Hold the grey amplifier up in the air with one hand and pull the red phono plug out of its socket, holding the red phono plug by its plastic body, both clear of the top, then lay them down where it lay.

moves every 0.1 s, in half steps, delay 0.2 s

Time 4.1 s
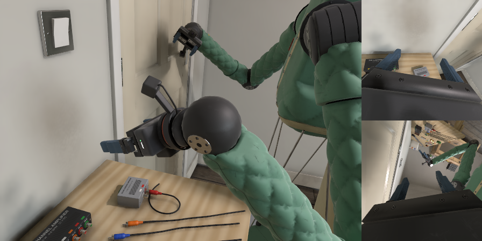C523 R505541517483513402576564495049e601602631 L477562376435546560562488577102e604623341

R509520395507494554500 L506512513493508461500
R510522388510492555500 L507516515491506462500
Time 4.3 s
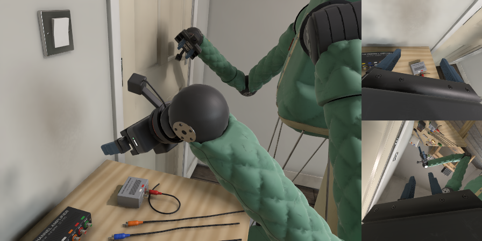C523 R505544506483511402562579498034e597608623 L478564378444556562563480575102e600618333

R509522386515494552500 L507518515490504465500
R509522381519496551500 L505522515489500466500
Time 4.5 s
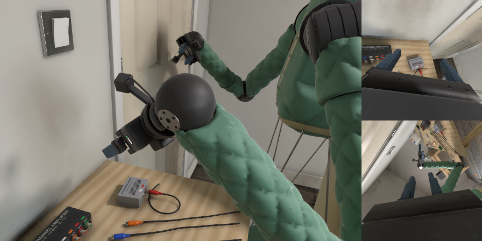C523 R506546497483511402549587501034e595611619 L478565379452563561562475574102e598614329

R508518384524498546500 L505522515486498469500
R506520380529498544500 L505526515483494473500
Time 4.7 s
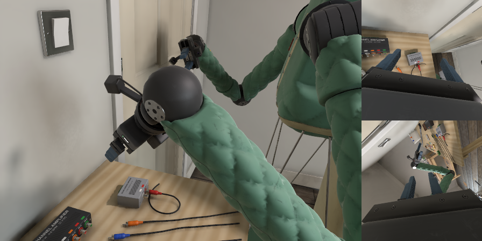C523 R506549481483515403528596509034e585615609 L478568380463572558558469575102e593606320

R505518381532502540500e402494426 L502528514483490477500
R504516384536506534500e396490414 L500532515481486482500
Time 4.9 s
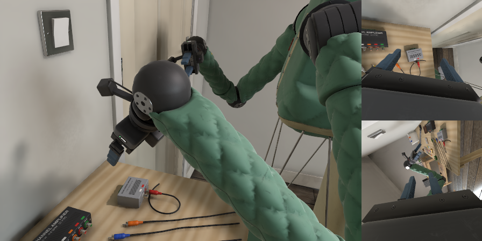C523 R507551471482519404515597516034e581615606 L478571382469578555555468577102e592603318

R502514385539510528500e387480402 L503534516478482486500
R499512384545514521500e374466389 L503538516474478492500e480472481
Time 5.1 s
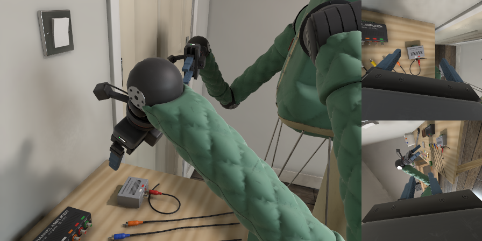C523 R507554455476530408499595531034e566615594 L478575383473584546547469583102e588597312

R499512388550518517500e368452376 L500542515472474496500
R498506395552522511500e366436363 L500544513471472500500
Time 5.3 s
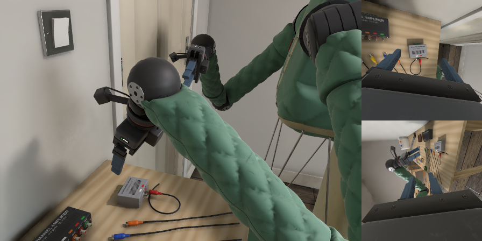C523 R507555446471538412494591541034e560613589 L478578384474588539541473587102e587595311

R498504406550524508500e377428363 L499542512471472504500
R500500428541524503500 L501534511475476507500
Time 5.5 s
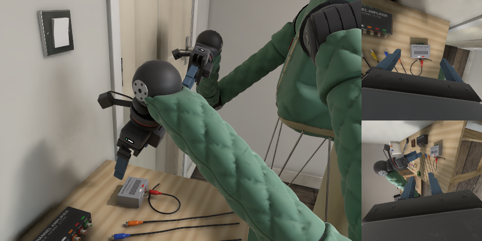C523 R506557432461554425493579561034e540606569 L478585386471593524530485594102e585591308

R501498449531520501500 L502522508479482507500
R503496477517510499500 L503508505489490505500
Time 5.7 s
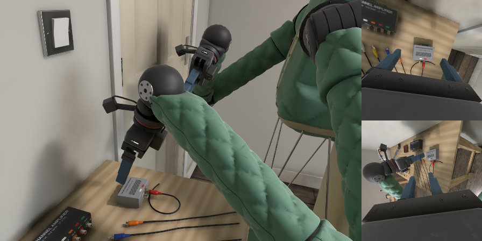C523 R506557424456563436496570571034e534602562 L477588387468594514523493597102e584590308

hold
hold
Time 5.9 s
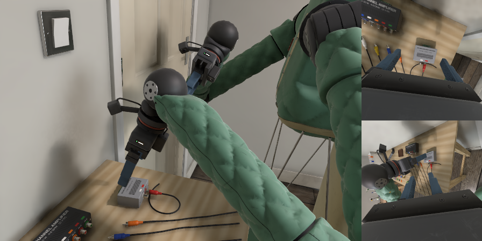C523 R505557420452568445501563577034e526596552 L477591387465593507518500598102e582588307

hold
hold
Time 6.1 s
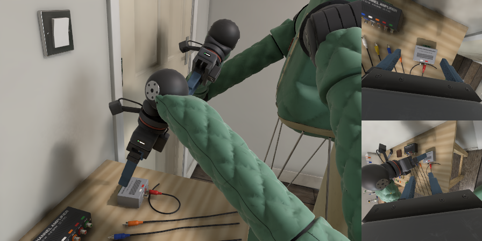C523 R506557420452569446502563578034e524594550 L477591388464593506517500599102e582588306

R502498499
hold
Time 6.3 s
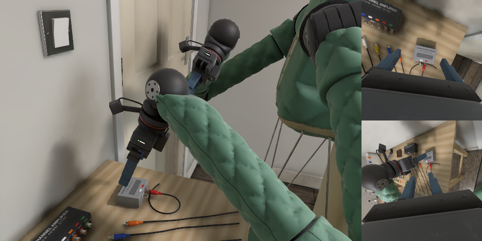C523 R505557420452569446502563578034e524594550 L477591387464593506517500599102e582588306

R504496500 L503496503
hold
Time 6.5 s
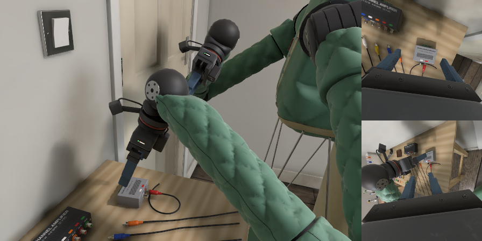C523 R505557419452569446502563578034e524594550 L477591387464593506517500599102e582588306

hold
hold
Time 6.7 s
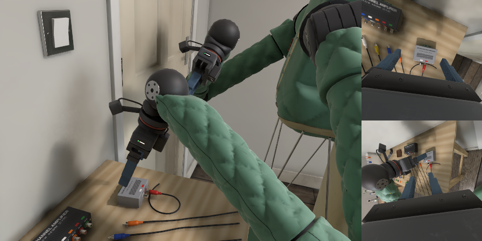C523 R506557419452569446502563578034e524594549 L477591388464593506517500599102e582588306

L512510512
L516526521
L510546522
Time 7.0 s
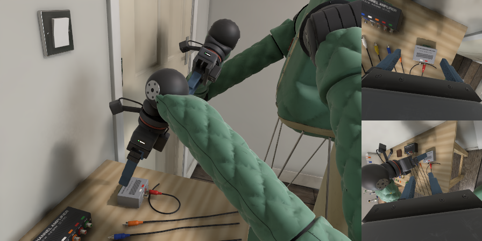C523 R506557419452569446502563578034e524594549 L477591388464593506517500599102e582588306

L495558518
L485562511
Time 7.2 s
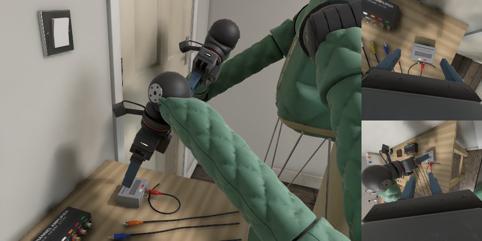C523 R506557419452569446502563578034e524594549 L479595390464593506517500599102e584590308

L481556507
L486544504
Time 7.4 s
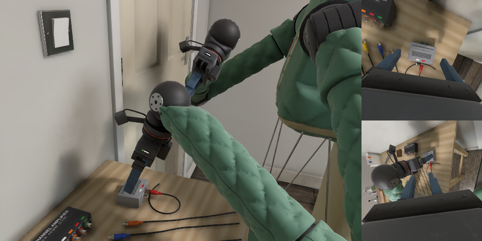C523 R506557419452569446502563578034e524594549 L478602392465593506517500599102e585592309

L491532504
L496514502
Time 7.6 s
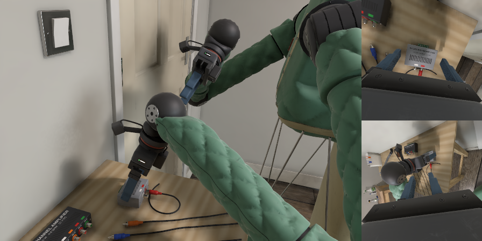C523 R506557419452569446502563578034e524594549 L476606392465593506517500599102e585592309

hold
hold
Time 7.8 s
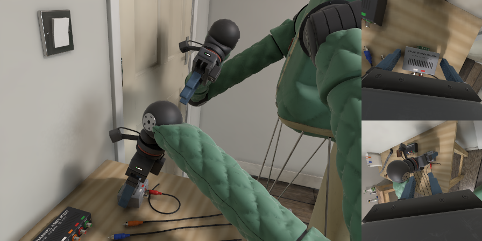C523 R506557419452569446502563578034e524594549 L475611393465593506517500599102e586594310

L503496501500500500460
L503496501500500500460
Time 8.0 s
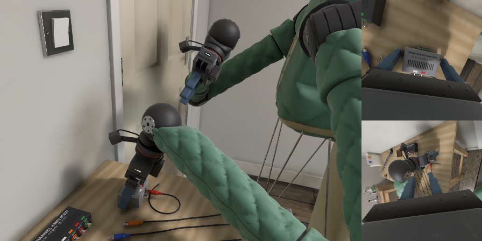C523 R506557419452569446502563578034e524594549 L475611392465593506517500599102e586594310

L501496502500500500460
L501496502500500500460
